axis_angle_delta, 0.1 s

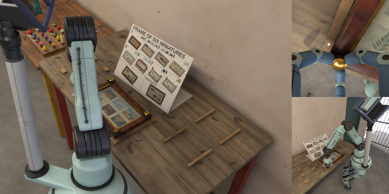R 361 254 40, 0 1 -100, -64 -77 0, 20, tips 0 -20 132, 15 8 132, -15 8 132. Base. Camera -608 -363 1075, 70 20 -69, 29 -96 1

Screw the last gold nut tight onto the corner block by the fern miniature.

position: 0.0 0.0 0.1; rotation: 0.00 0.01 1.00 3.3; gripper: 0.6; thumb: 0.0 0.3 -0.1; index: -0.5 -0.2 -0.3; middle: 0.5 -0.5 -0.4
base: 0.0 0.0 0.0
